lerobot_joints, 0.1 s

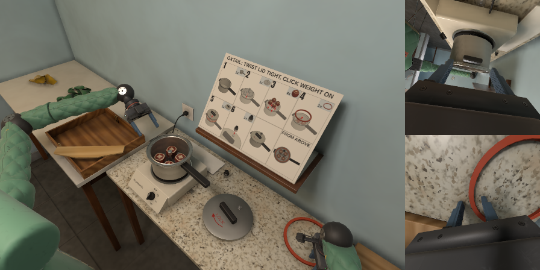R joints 90 75 -89 105 -90 90 -90, 704 -534 797, 0 0 -100, 86 51 0, 40. L joints 93 72 -82 108 142 -72 -63, 676 311 986, -9 -81 -58, 99 -11 0, 85. Torso joints 451. Camera 173 -434 1716, 58 48 -66, 64 -76 1
{"right_j1.pos": 90.5, "right_j2.pos": 75.0, "right_j3.pos": -89.4, "right_j4.pos": 105.4, "right_j5.pos": -89.9, "right_j6.pos": 90.4, "right_j7.pos": -89.9, "right_grip.pos": 36, "left_j1.pos": 93.3, "left_j2.pos": 71.9, "left_j3.pos": -81.8, "left_j4.pos": 108.3, "left_j5.pos": 142.2, "left_j6.pos": -72.3, "left_j7.pos": -63.0, "left_grip.pos": 77, "t1.pos": 450.8}

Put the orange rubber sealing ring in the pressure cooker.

{"right_j1.pos": 90.4, "right_j2.pos": 75.0, "right_j3.pos": -89.4, "right_j4.pos": 105.3, "right_j5.pos": -89.9, "right_j6.pos": 90.4, "right_j7.pos": -90.1, "right_grip.pos": 0, "left_j1.pos": 93.3, "left_j2.pos": 71.9, "left_j3.pos": -81.8, "left_j4.pos": 108.3, "left_j5.pos": 142.2, "left_j6.pos": -72.2, "left_j7.pos": -63.0, "left_grip.pos": 77, "t1.pos": 450.8}
